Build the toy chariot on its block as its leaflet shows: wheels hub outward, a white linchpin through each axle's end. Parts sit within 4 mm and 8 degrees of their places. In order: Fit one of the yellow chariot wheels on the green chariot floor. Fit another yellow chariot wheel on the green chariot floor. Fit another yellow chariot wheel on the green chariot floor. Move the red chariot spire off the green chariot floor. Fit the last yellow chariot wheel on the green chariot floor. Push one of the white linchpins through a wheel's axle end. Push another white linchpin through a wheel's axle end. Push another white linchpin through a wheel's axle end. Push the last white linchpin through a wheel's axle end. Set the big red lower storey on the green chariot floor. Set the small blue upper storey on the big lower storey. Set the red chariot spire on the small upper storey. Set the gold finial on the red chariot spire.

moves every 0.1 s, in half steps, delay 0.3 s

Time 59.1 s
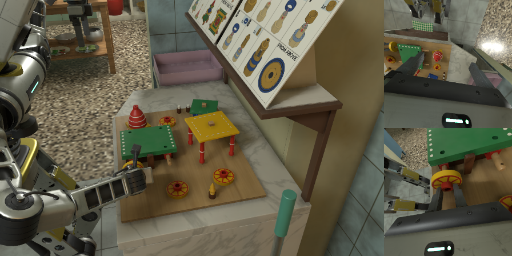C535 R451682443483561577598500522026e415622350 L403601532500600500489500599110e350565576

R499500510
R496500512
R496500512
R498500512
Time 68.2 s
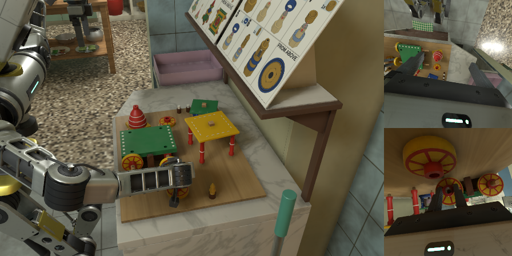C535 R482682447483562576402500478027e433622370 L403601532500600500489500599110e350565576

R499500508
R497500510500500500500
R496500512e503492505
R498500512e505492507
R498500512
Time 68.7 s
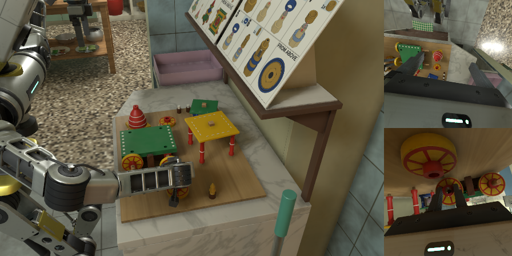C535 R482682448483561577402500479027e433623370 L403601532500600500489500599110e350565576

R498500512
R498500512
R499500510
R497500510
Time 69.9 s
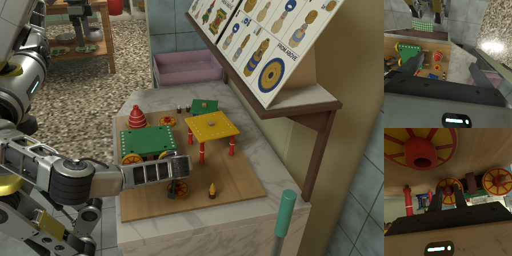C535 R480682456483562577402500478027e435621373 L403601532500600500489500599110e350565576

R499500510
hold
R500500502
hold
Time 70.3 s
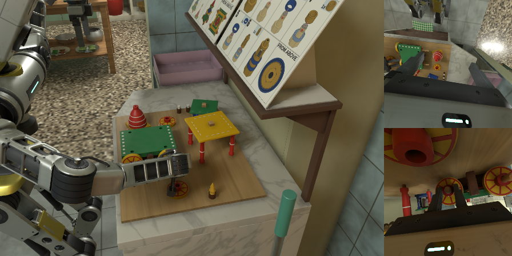C535 R480682458483562577402500478027e436622374 L403601532500600500489500599110e350565576

hold
R500500500500500500510
R500500500500500500509
hold
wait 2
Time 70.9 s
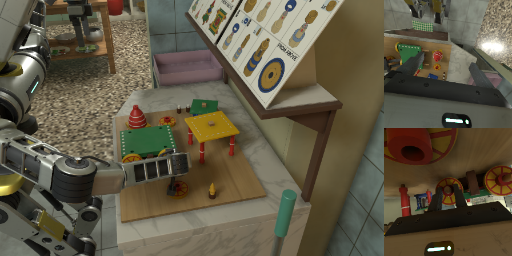C535 R479682458483562577402500478031e436622375 L403601532500600500489500599110e350565576

hold
hold
L502500502500498500500
L503500509498494498500
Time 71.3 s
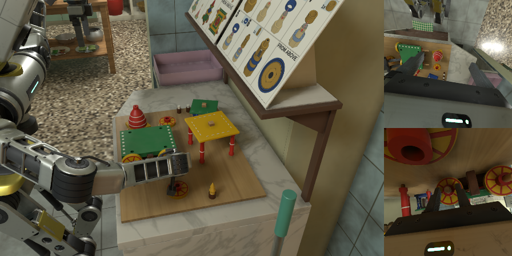C535 R479682458483562577402500478036e436622375 L403601532500600500489500599110e350565576

L506502515497492495500
L507502521495488495500e488516512
L510504526493484495500e484520514
L514506530491482493500e482526515
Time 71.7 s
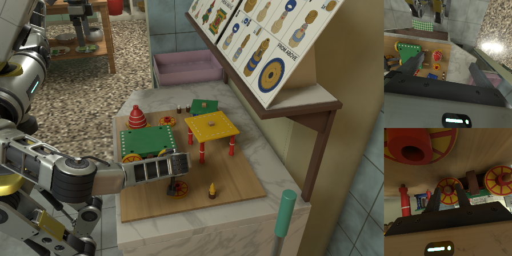C535 R479682458483562577402500478036e436622375 L403601532501600500487500599110e349566577

L515508537489480492500e481532519
L514510541487476492500e483538522
L516516543487474492500e484544524
L520520545485474492500e486550524
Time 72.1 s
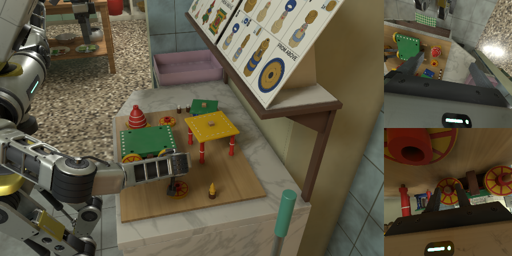C535 R479682458483562577402500478036e436622375 L406601538505600495476506597110e347570580

L522526546485474494500e490554525
L524532546482472495500e496558524
L528538543482472497500e502562525
L533544537482474497500e509564524
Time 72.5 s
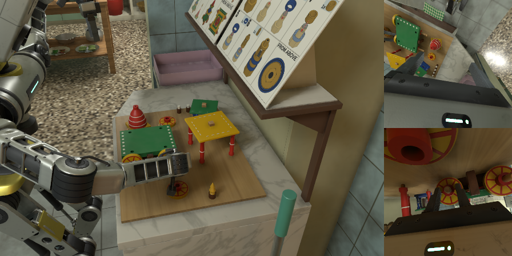C535 R479682458483562577402500478036e436622375 L409605547513598486459518590110e343580585

L536550530484478500500e517562521
L539554522484480502500e525568520
L545560511486482502500e532566517
L550562501487484504500e544562515
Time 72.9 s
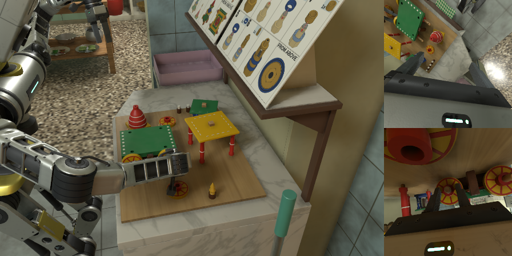C535 R479682458483562577402500478036e436621375 L415613556520595476443531576110e343593590

L554562490489488506500e553558510
Re500498498 L558560478493490505500e560550505
L559558468497494506500e564544501
L558552460501496506500e571534496
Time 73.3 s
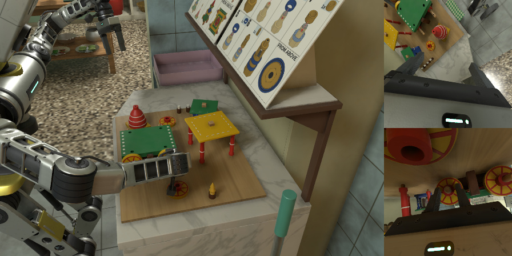C535 R479682458483562577402500478036e436622375 L424625559522592468433538563110e351607594

L559552454505498507500e576524491
L558546450510500503500e577512487
L555542445514502502500e575506483
L552536447516502500500e578494477
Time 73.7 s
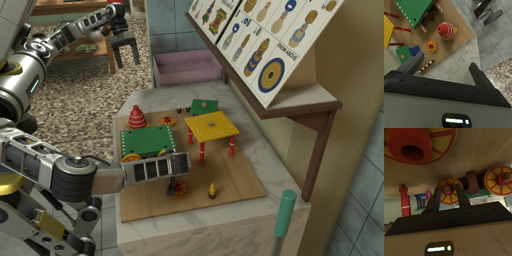C535 R479682458483562577402500478036e436621375 L437638553519592466428537558110e365617594

L550532449520502501500e572486476
L545526454525504498500e571476472
L543520458525504494500e565472469
Re500498500 L540516465527502492500e557468470
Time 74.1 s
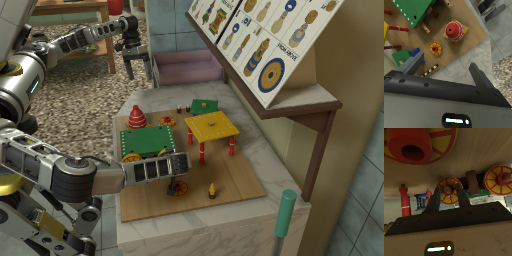C535 R480682458483562577402500478036e436621375 L449647542516595474427529562110e382618590

L536512473527502492500e554462466
L535508479528502490500e543460470
L535502485528502488500e541460466
L532500491528502488500e535458467
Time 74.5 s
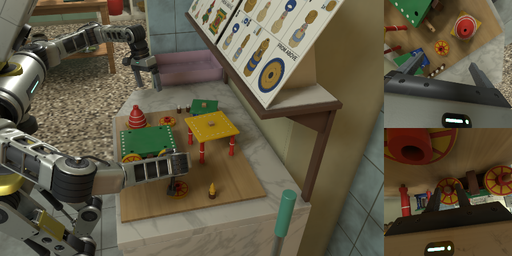C535 R479682458483562577402500478036e436621375 L459652533518598492429519568110e396613584

L529498496526502490500e526460472
L526494500524502489500e522464473
L522490501520500489500e518466474
L520490503518500489500e513472480
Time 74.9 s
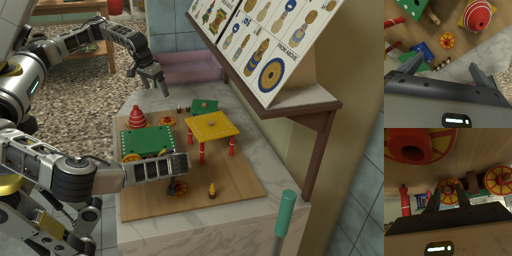C535 R479682458483562577402500478036e436621375 L466653529526596513431509572110e405604577

L518492505516500490500e511476481
L512494504513500494500e508480485
L510492503509500495500e506486489
L506494501505500497500e503494494
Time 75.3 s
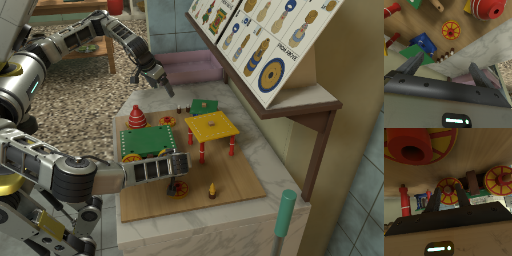C535 R479682458483562577402500478036e436621375 L471651530533590527432503573110e409597572

L502498500502500498500e500496498
hold
hold
hold
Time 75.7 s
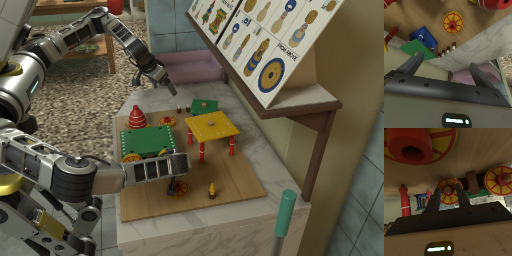C535 R479682458483562577402500478036e436621375 L474650530537587533432500574110e411594569

R502496486 L500512500500500500494
R504492470498498500500 L500528500500500500460
R504482460486488496500 L500554500500500500460
R499476455471476492500 L500576500500502500471
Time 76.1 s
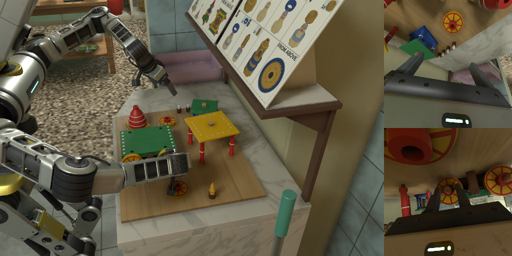C535 R479682458483562577402500478036e436621375 L474650530537587534432500574108e411593569

R493474454454462483500 L498590500
R489474452443450475500 L498586500
R489470450440444469500 L500568500
R494468447441444461500 L500546500
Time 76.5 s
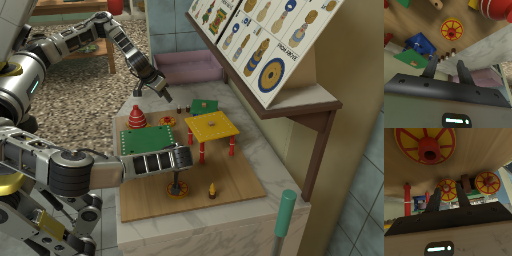C535 R480678449478573565406501467036e436616374 L474663530537587534433500574046e412598569

R498464447446444454500 L500528500
R499462449451444450500 L500516500
R503464454459446449500
R504466460467450451500
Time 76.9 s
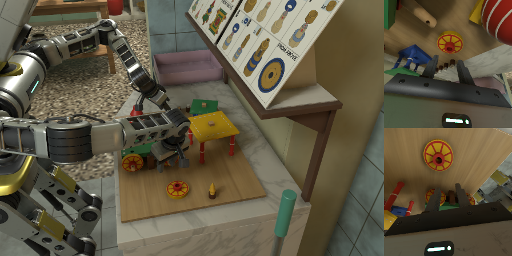C535 R478671439484597519427501432036e438600380 L473676530537587534433500574046e415605568

R504472470476460458500e474476472 L500500500
R505478481484472469500e482494473
R504484486492484483500
R503488490498492490500
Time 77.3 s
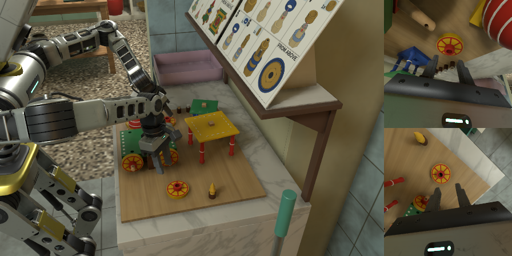C535 R479664429519598491458500409036e432586378 L474677530537587534433500574046e415606568

R501494494
hold
hold
L502514500
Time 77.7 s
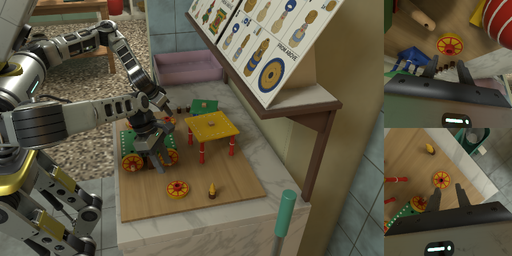C535 R479660427533594490468500405036e429584373 L474677530537587534433500574046e415606568

L504526501
L504534503
L504534503
L502528500
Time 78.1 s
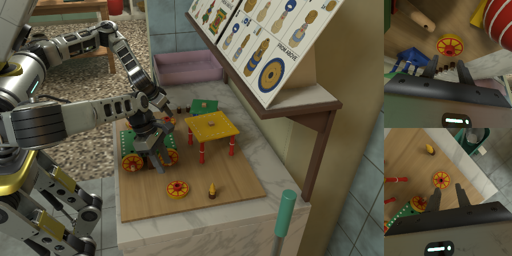C535 R479660426533594490468500405036e429584373 L474679530537587534433500574046e415607568

L502516500
L500506500
hold
hold
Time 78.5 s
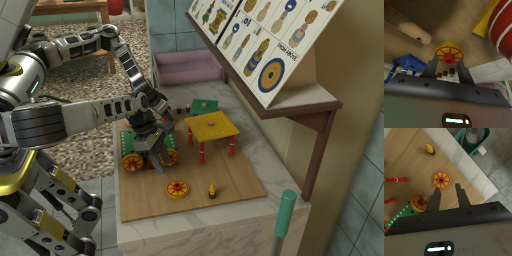C535 R479660426532594489468500405036e429584373 L475686531537587534433500574046e416611567

L500500500498500500469
hold
hold
hold
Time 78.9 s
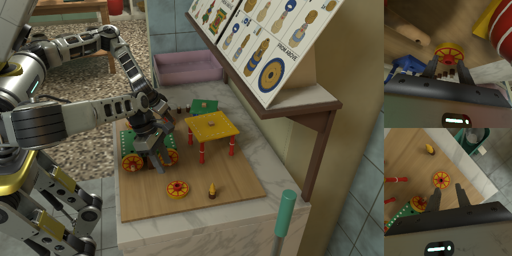C535 R479660426532594489468500405036e429584373 L474686531537587534433500574041e416611567

hold
hold
L500488500
L500476500498498502500
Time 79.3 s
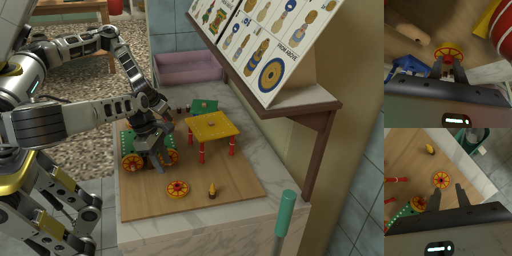C535 R479660426532594489468500405036e429584373 L474686531537587533433500574027e416611567

L497470495491486517500
L489468490483472536500
L485466482473462548500
L479466475463454555500
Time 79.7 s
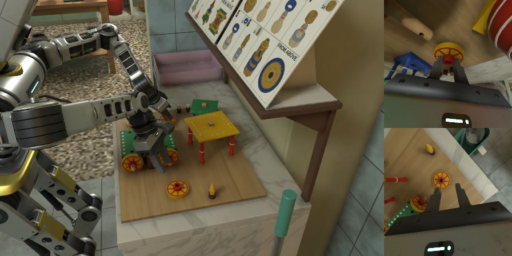C535 R479660426532594489468500405036e429584373 L474683531535588532432500573027e415610568

L478472472456448554500
L479476475452446551500
L481484479449444545500
L483490481447442541500
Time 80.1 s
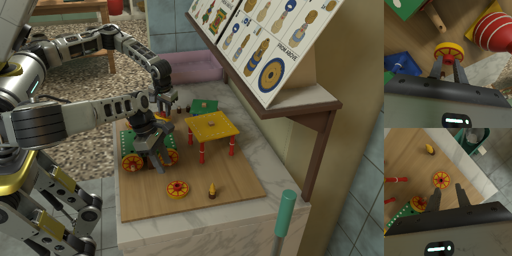C535 R479660426532594489468500405036e429584373 L471676527493599515415486551027e419609563

L484498484446440536500
L486502486447438531500
L490512488446436526500e452548550
L493520491446438522500
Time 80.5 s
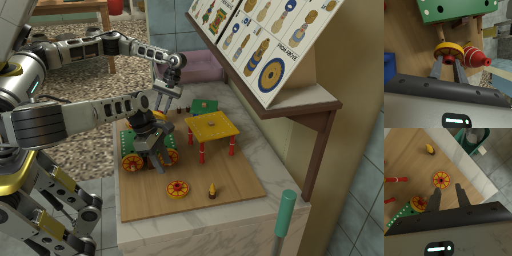C535 R479660426532594490468500405036e429584373 L467673522465588468407471521027e419615563

L497526493451444515500
L501530494460454510500
L501526492473468506500
L501520492485480504500
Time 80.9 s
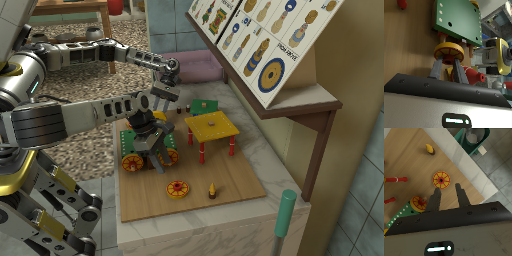C535 R479660426532594490468500405036e429584373 L465676520477560424410456493027e410626572

L503514494492488501500
L503510496
L500504498498498500500
hold
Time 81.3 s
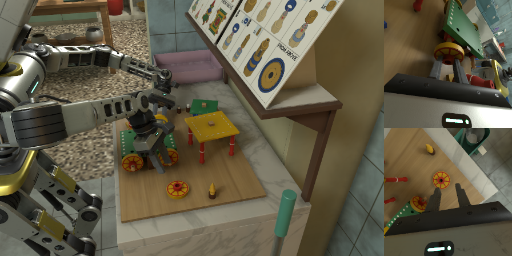C535 R479660426532594490468500405036e429584373 L465681518493545411415450482027e402634577

hold
hold
hold
L502498498
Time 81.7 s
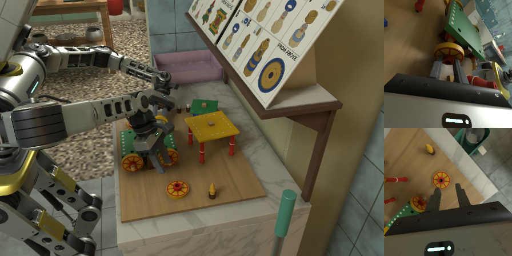C535 R479660426532594489468500405036e429584373 L466682518495543410415450481027e401635577

L503496494498500500500
L503498490
L501500490
L501500490
L501500490
L502500488
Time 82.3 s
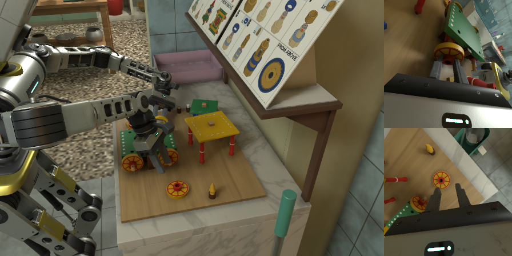C535 R479660426532594489468500405036e429584373 L466681517495542410415450482027e401635577

L502500488
L501500490
L501500490
L502498488
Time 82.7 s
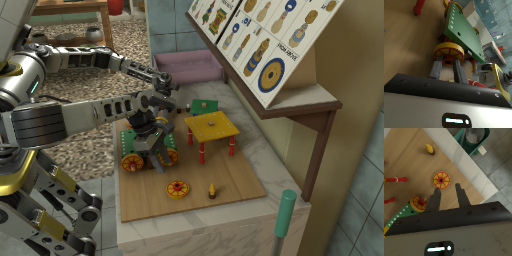C535 R479660426532594489468500405036e429584373 L467681514495542410415450481027e402636576

L502500488
L501500490
L501500490
L501500490
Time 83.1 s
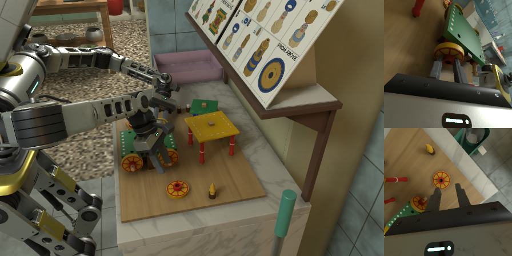C535 R479660426532594489468500405036e429584373 L467681512495543410415450481027e403636575

L501500490
L501498490
L502498488
L502500488
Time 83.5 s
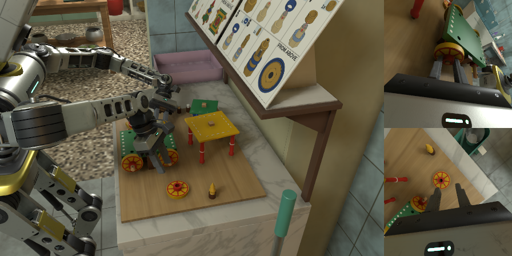C535 R479660426532594489468500405036e429584373 L467681510495543410415450482027e403636575

L501500490
L501500490
L501500492
hold
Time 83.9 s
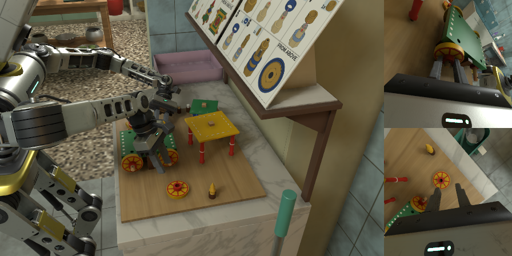C535 R479660426532594489468500405036e429584373 L468681508495543410415450482027e404636574

hold
hold
L500500500500500500510
L500500500500500500509
hold
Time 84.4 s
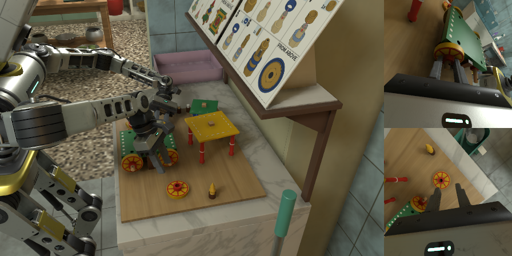C535 R479660426532594489468500405036e429584373 L468681507495542410415450482027e405637573

hold
hold
hold
L498498514
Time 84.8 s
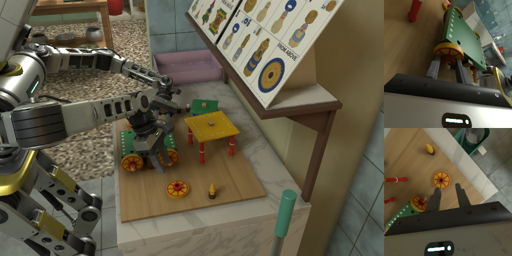C535 R479660426532594489468500405036e429584373 L468681507495543410415450482036e405637573

L496494528
L489482535507504495500
L479468533518508490500
L462454523535516485500e478432537
L447446514550522479504e472422538
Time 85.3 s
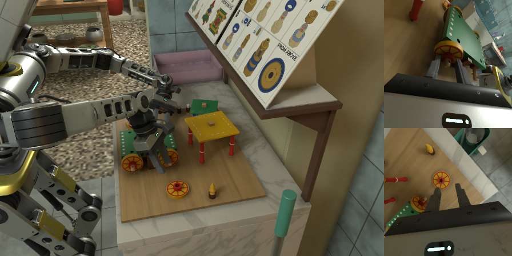C535 R479660426532594490468500405036e429584373 L468681509495543410415450482036e404636574

L439440515558522476500e469422534
L438442523562520475500
L440448534562516475500
L445456540558512476500
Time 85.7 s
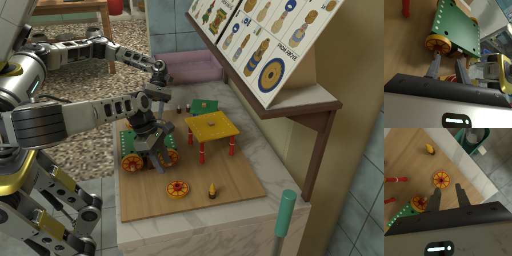C535 R479660426532594489468500405036e429584373 L460672514491563423409464481040e399624582

L458468536545508480500
L472482526530506486500
L484498514517504494500
L491506507508502499500
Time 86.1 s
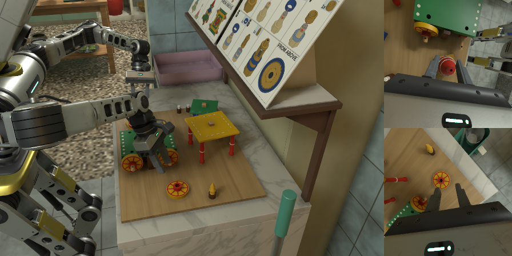C535 R479660426532594490468500405036e429584373 L447661521499591459402491482040e391611587

L498506502504500501500
hold
hold
hold
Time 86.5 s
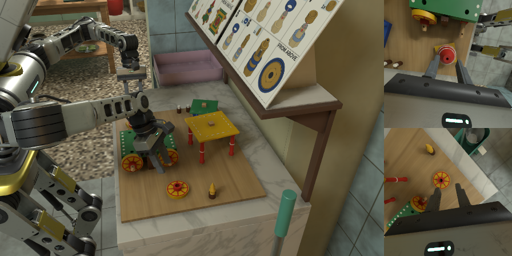C535 R479660426532594489468500405036e429584373 L443659524505596474401500484040e388608588

L500514498
L500528498
L502536498
L502536498500498500500
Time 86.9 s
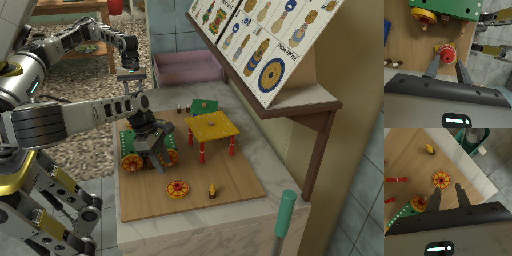C535 R479660426532594489468500405036e429584373 L443659525504597475401500483040e388608588

L500528498
L500516498
L500506500
hold
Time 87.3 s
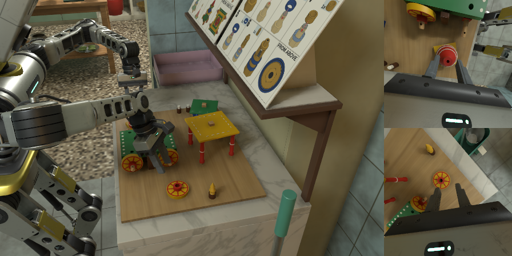C535 R479660426532594489468500405036e429584373 L443666524504597475401500483040e389611588

L502500500500500500470
L500500500
hold
hold
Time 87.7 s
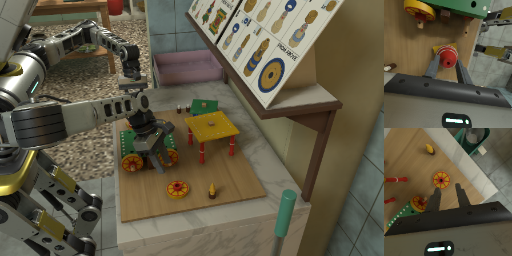C535 R479660426532594489468500405036e429584373 L443668524504597475402500483040e389612588

hold
hold
L500490500
L503482505
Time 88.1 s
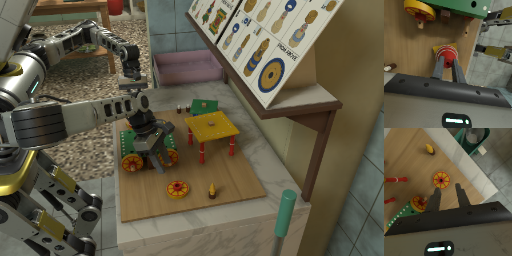C535 R479660426532594489468500405036e429584373 L444668524504597475402500483020e389612588

L522480526
L541484551
L551488564e502492498
L547494564500502500500e502490498
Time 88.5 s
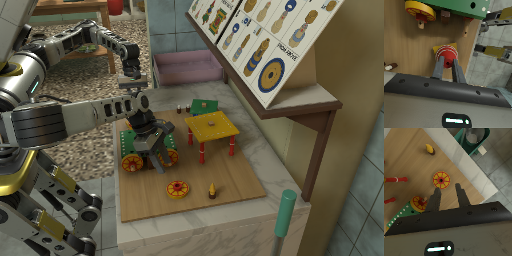C535 R479660426532594490468500405036e429584373 L444666525504597475401500483020e389611588

L534502543e507498497
L519510523
L507512509
L501510504
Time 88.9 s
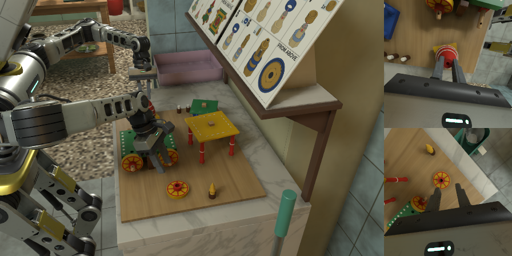C535 R479660427532594489468500405036e429584373 L453664536504597474401499483020e389610588

hold
L500502500
hold
hold
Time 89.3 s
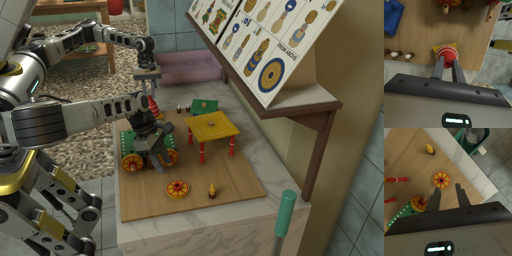C535 R479660426532594489468500405036e429584373 L456666540504597475401500484020e390611587

hold
L500500498
L500502498500500498500
L498504498
L498506500
L500506500
